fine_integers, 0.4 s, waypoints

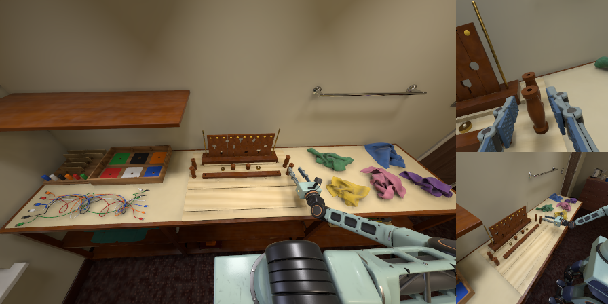R 539 -290 107, 98 -1 -21, -1 -100 0, 46. Base. Camera 1 130 814, 71 -3 -70, -4 -100 0
53858,-28950,10746,24381,-61,19738,4619,0,0,0

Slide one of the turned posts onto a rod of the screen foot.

52684,-30458,10756,24375,-51,19735,4620,1199,1522,34
